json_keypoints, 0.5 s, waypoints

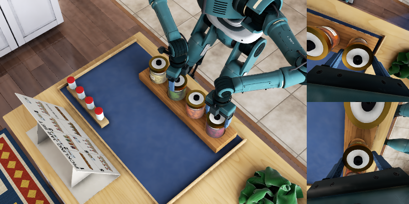R 430 135 142, 0 0 -100, -94 -35 1, 83. L 432 373 139, 1 1 -100, -9 100 1, 82. Base. Camera 1124 849 1497, -34 -43 -84, -76 65 -2
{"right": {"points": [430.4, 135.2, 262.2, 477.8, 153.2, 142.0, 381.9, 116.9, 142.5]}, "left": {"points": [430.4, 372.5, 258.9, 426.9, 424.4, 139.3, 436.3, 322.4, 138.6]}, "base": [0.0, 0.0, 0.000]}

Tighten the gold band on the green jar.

{"right": {"points": [429.2, 134.6, 262.0, 484.9, 154.7, 142.4, 375.1, 115.4, 141.6]}, "left": {"points": [431.9, 373.2, 257.9, 426.9, 432.0, 138.1, 436.6, 314.9, 137.8]}, "base": [0.1, 0.0, 0.000]}
